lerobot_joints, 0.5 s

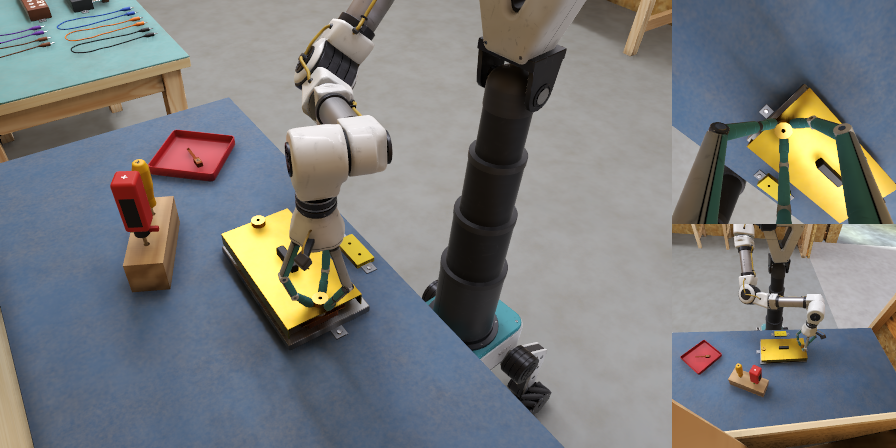R joints 42 6 -62 90 40 -105 145, 518 65 68, 0 0 -100, 17 -98 0, 22, tips 0 -18 199, 14 8 199, -15 9 199. Torso joints 532. Base. Camera 884 592 808, -45 -59 -67, -79 61 0
{"j1.pos": 41.7, "j2.pos": 5.9, "j3.pos": -61.6, "j4.pos": 90.5, "j5.pos": 40.0, "j6.pos": -104.9, "j7.pos": 144.9, "grip.pos": 12, "thumb_x.pos": 0.0, "thumb_y.pos": -18.0, "thumb_z.pos": 199.1, "index_x.pos": 14.3, "index_y.pos": 7.6, "index_z.pos": 198.9, "middle_x.pos": -15.3, "middle_y.pos": 8.9, "middle_z.pos": 199.3, "t1.pos": 531.9, "forward.pos": 0.0, "left.pos": 0.0, "turn_left.pos": 0.0}

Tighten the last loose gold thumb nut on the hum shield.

{"j1.pos": 41.5, "j2.pos": 5.8, "j3.pos": -61.3, "j4.pos": 90.4, "j5.pos": 39.5, "j6.pos": -105.2, "j7.pos": 146.4, "grip.pos": 4, "thumb_x.pos": 0.0, "thumb_y.pos": -7.0, "thumb_z.pos": 195.2, "index_x.pos": -0.5, "index_y.pos": 4.4, "index_z.pos": 193.9, "middle_x.pos": -2.1, "middle_y.pos": 0.0, "middle_z.pos": 194.2, "t1.pos": 531.9, "forward.pos": -0.1, "left.pos": 0.1, "turn_left.pos": 0.0}
